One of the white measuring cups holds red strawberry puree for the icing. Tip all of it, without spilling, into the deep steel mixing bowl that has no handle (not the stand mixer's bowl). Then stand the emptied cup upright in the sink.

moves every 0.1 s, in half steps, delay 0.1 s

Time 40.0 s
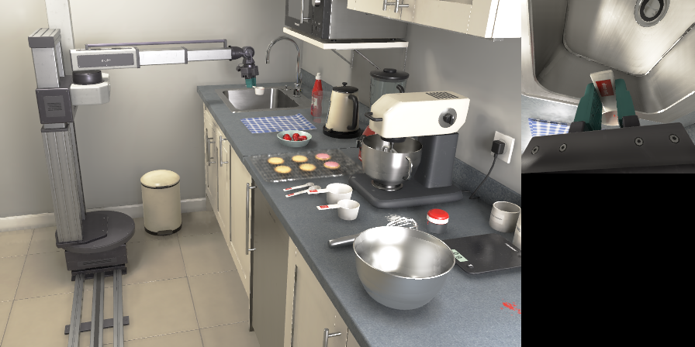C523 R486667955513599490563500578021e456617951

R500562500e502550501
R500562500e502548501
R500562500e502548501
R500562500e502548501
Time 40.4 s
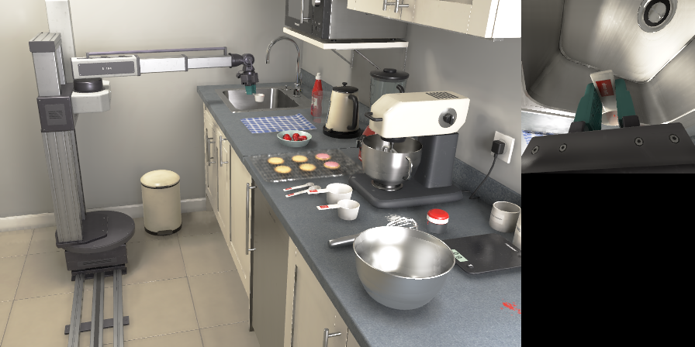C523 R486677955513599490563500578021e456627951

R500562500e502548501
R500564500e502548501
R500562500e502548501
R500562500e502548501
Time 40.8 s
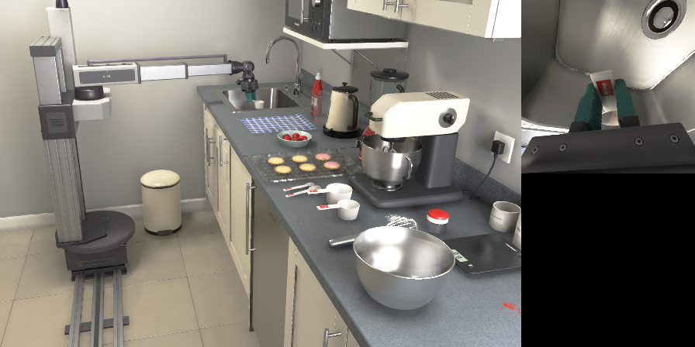C523 R486687955513599490563500578021e456637951

R500562500e502548501
R500560500e502550501
R500562500e502550501
R500562500e502548501
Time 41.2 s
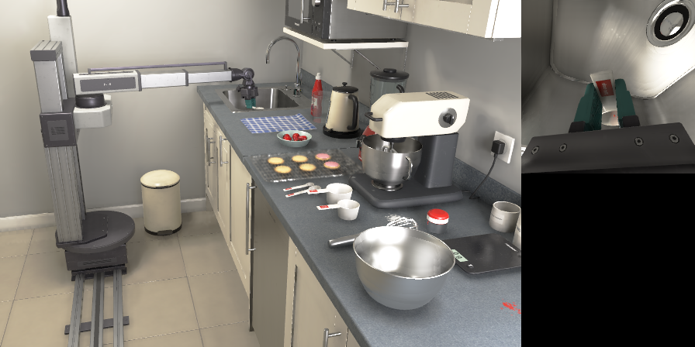C523 R486697955513599490563500578021e456647951

R500562500e502550501
R500562500e502550501
R500560500e502548501
R500560500e502548501
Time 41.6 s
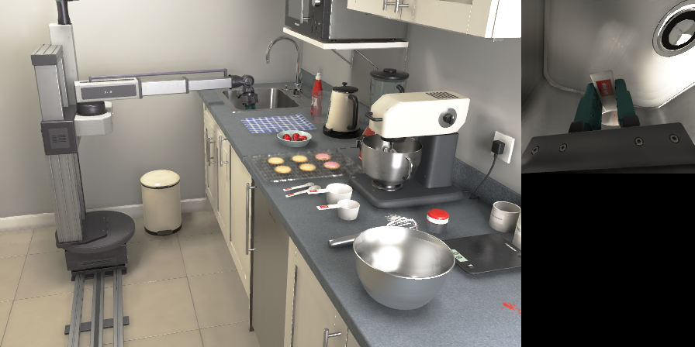C523 R486707955513599490563500578021e456657951

R500560500e502548501
R500556500e500550503
R500548500e499548502
R500536500e499538502
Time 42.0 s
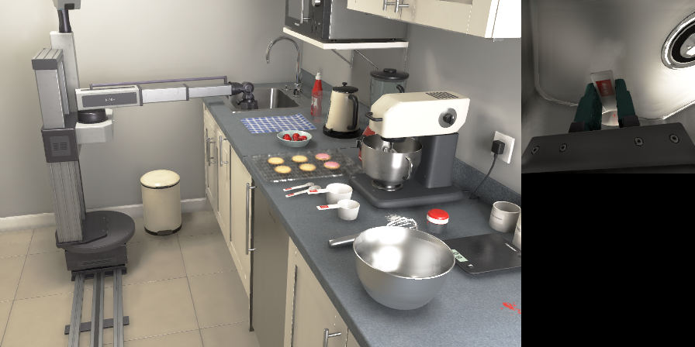C523 R486715955513599490563500578021e456667951

R500524500e500524503
R500510500e502512501
R500504500
hold
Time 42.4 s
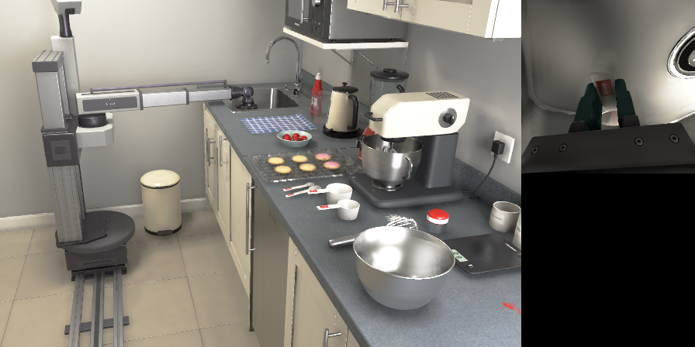C523 R486721955514598489563500578021e456673951

hold
hold
R500502500
R500504500
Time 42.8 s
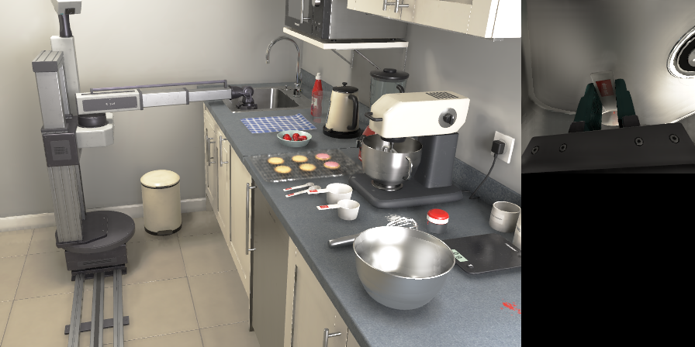C523 R486721955514598489563500578021e456673951

R500508500
R500508500
R500510500
R500508500
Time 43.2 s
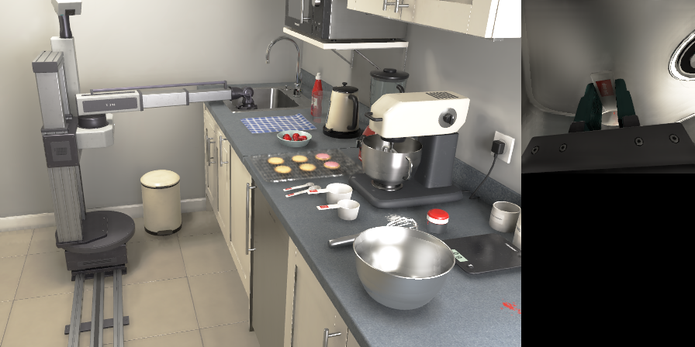C523 R486722955514598489563500578021e456674951

R500510500
R500500500e501498498
hold
hold
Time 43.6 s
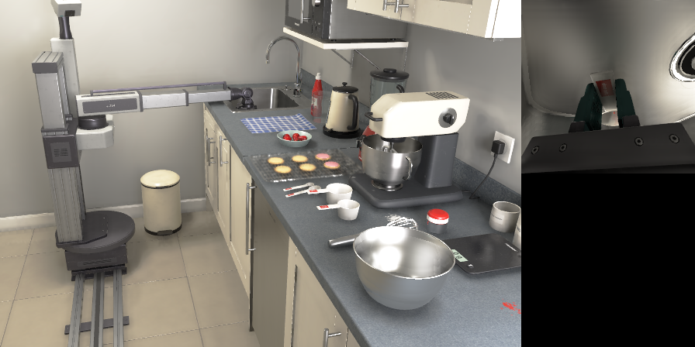C523 R486723955515598489563500578021e455675951

hold
hold
R500500500500500500531
hold
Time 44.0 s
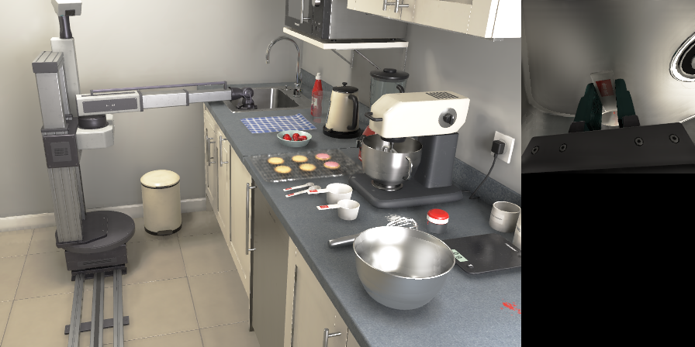C523 R486723955514598489563500578021e456675951

hold
hold
hold
hold
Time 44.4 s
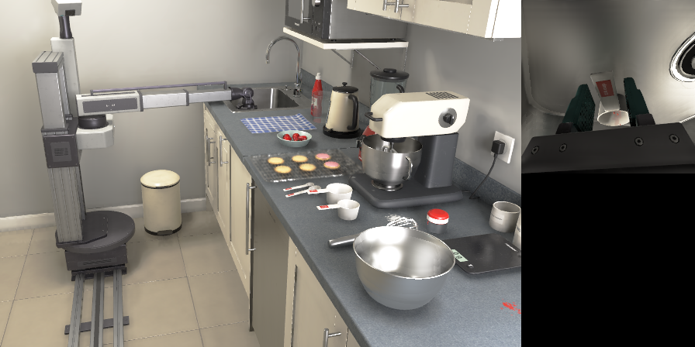C523 R486723955514598489563500578041e456675951

hold
hold
hold
hold
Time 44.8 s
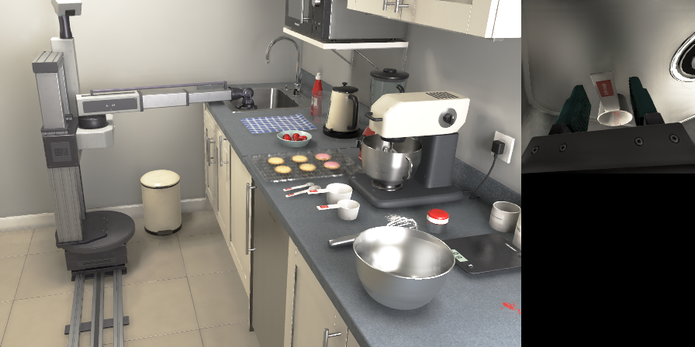C523 R486723955514598489563500578052e456675951

hold
R500492500e500492500
R500482500e500482500
R500468500e500468500
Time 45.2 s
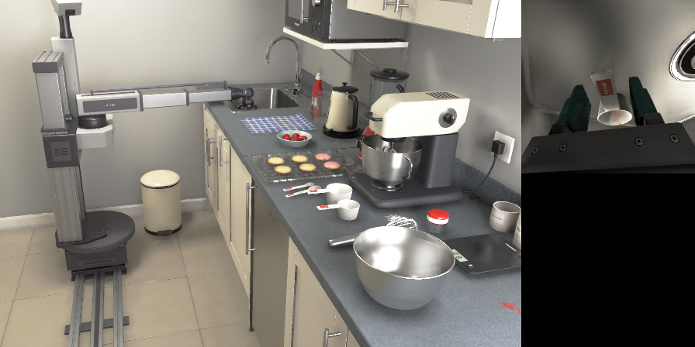C523 R486722955514598489563500578052e456674951

R500456500e500460500
R500446500e499452502
R500436500e498450503
R500436500e498452503
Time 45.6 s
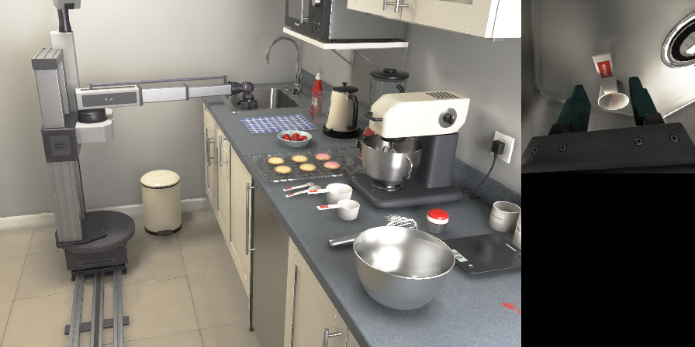C523 R486714955514598489563500578052e456667951

R500440500e499452502
R500438500e500452500
R500440500e500452500
R500436500e499452502
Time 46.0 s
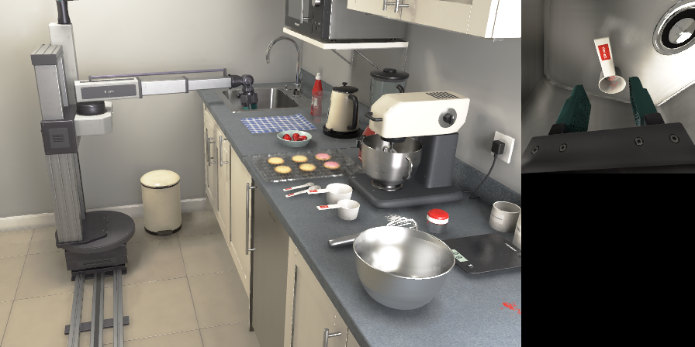C523 R486704955514598489563500578052e456657951

R500438500e500450500
R500438500e500452500
R500438500e500452500
R500438500e500452500
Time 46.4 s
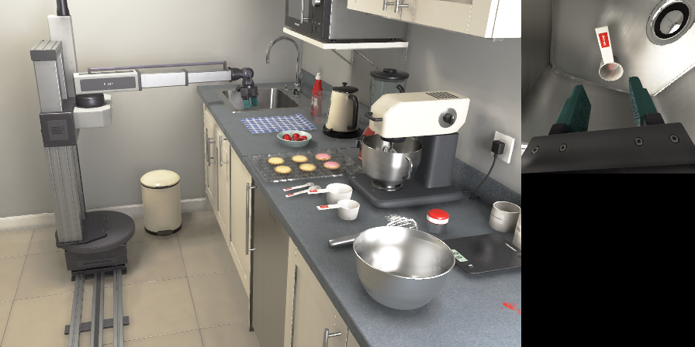C523 R486695955514598489563500578052e456647951

R500440500e500450500
R500440500e500452500
R500442500e500452500
R500450500e503452500
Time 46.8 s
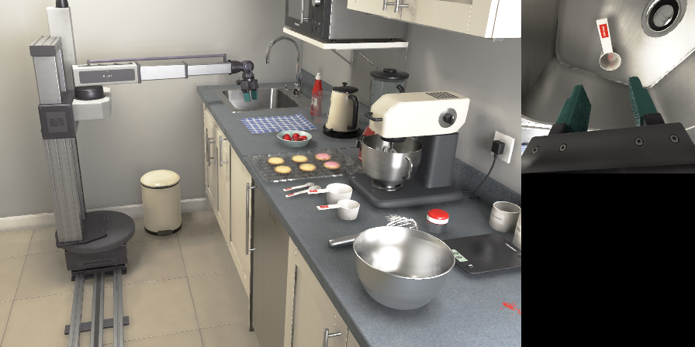C523 R486685955514598489563500578052e456637951

R500464500e503464500
hold
hold
hold
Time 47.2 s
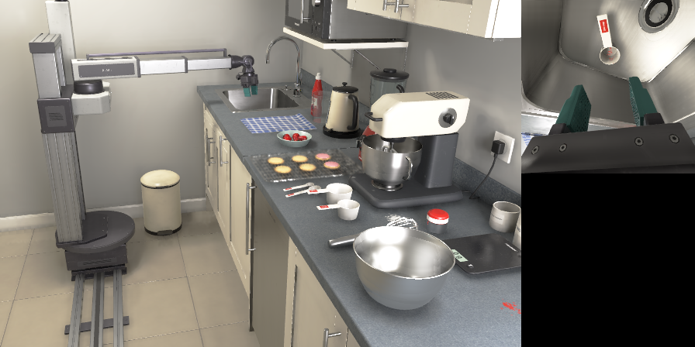C523 R486677955514598489563500578052e456629951

R500500500
hold
hold
R498498499498496499504
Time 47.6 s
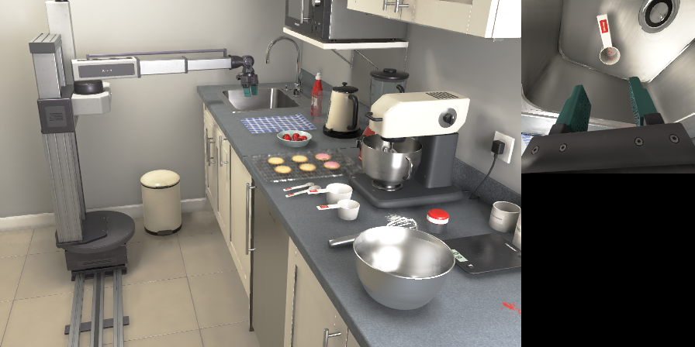C523 R486678955514598489563500578052e456630951

R496498499498492496508
R490496500495484494500
R484496498495478491507
R480494497491472488500
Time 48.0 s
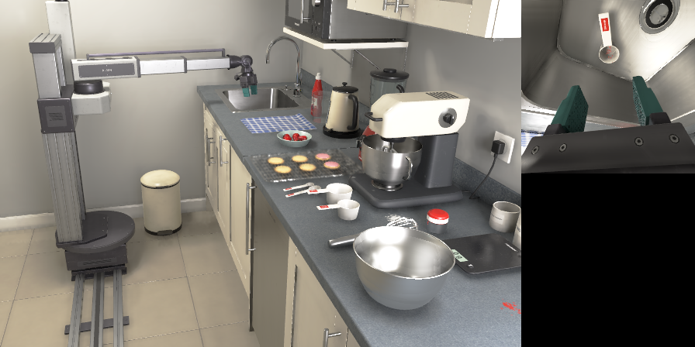C523 R485677955517598489559499581060e454630951

R476494494493468487504
R475492496492466484500
R475492496492466484504
R476490499493464482500
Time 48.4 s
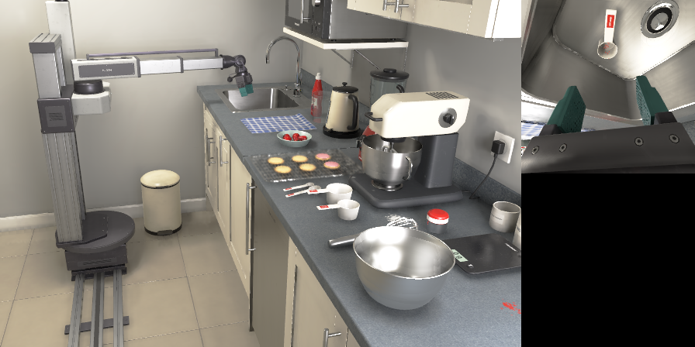C523 R480676954529595488538500593071e445630950

R476490499495464484504
R476488499498464483500
R476486499498466483504
R476486499498466483500
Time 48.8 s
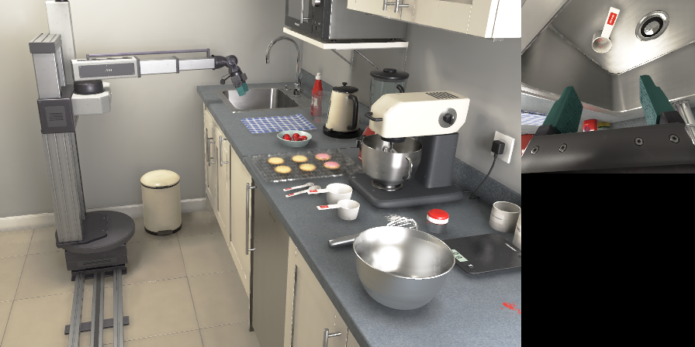C523 R476674954542590494514500599079e433630947

R474486500498466483503
R474486500501464483500
R474484500502464481504
R474484500503466482500
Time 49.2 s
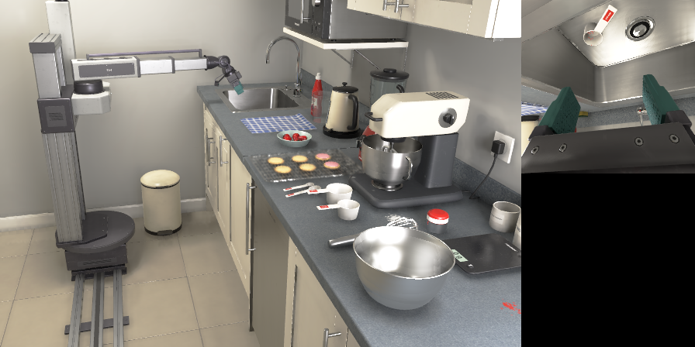C523 R471671954553585505490500599086e423629942

R474484500503466482504
R479486501504470485500
R483488499504476488504
R489492501503484492500
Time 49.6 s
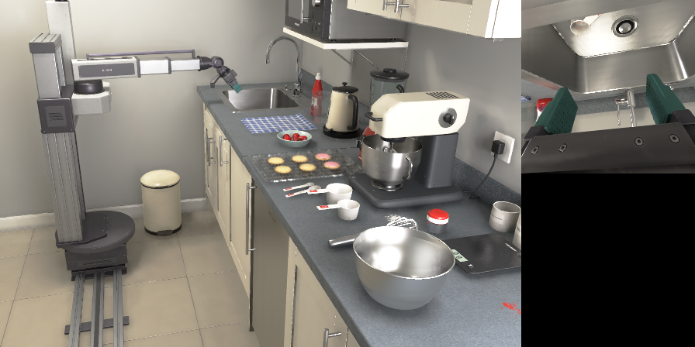C523 R466668954559579519469500595094e415630936

R492496501504490495500
hold
R498500499500498500500
hold
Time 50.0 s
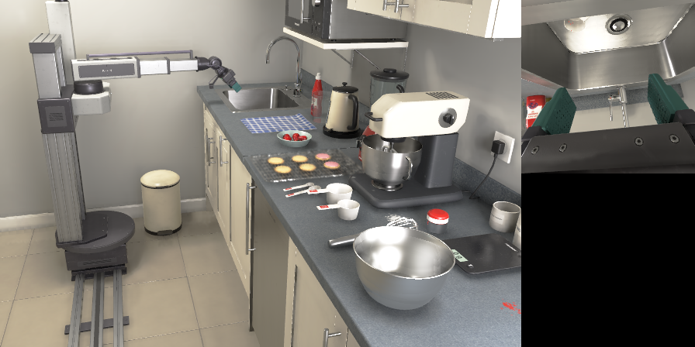C523 R465667954560576524463500593094e412630933

hold
hold
hold
hold
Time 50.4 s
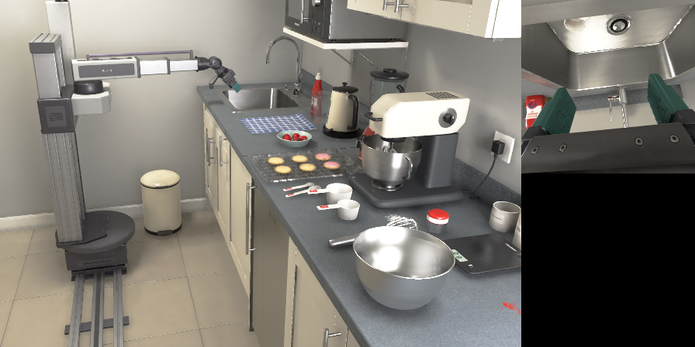C523 R465667954560577524462500593094e412630933

hold
hold
hold
hold
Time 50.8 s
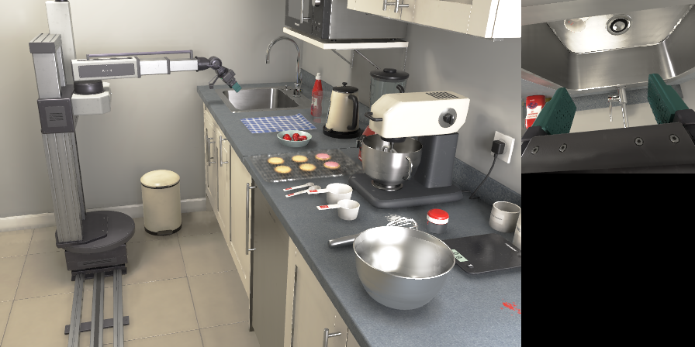C523 R465667954560577524462500593094e412630933

done
